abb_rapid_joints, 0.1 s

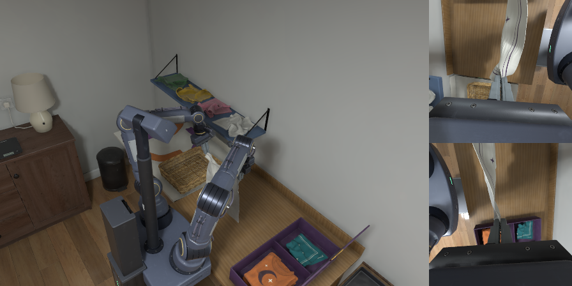R joints -69 6 -39 93 -11 80 -60, 378 -93 479, 16 14 -98, 99 0 17, 2. L joints -3 -2 20 100 -15 78 -66, 375 162 457, 18 -14 -97, -98 -2 -18, 2. Torso joints 585. Base. Camera -381 -840 1445, 50 63 -60, 80 -60 4
T_ROB_R: MoveAbsJ [-69.5,6.0,-39.1,93.0,-11.1,80.1,-60.0], vmax, fine, tool0;
T_ROB_R: g_MoveTo 1.8;
T_ROB_L: MoveAbsJ [-2.6,-2.1,19.9,99.5,-14.6,77.6,-66.1], vmax, fine, tool0;
T_ROB_L: g_MoveTo 2.1;
Set_torso [584.9];
Set_base [0.0,0.0,0.0];

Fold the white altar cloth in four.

T_ROB_R: MoveAbsJ [-69.5,5.7,-38.9,93.2,-11.4,79.9,-60.7], vmax, fine, tool0;
T_ROB_R: g_MoveTo 1.0;
T_ROB_L: MoveAbsJ [-2.6,-2.3,19.8,99.7,-14.3,77.8,-66.5], vmax, fine, tool0;
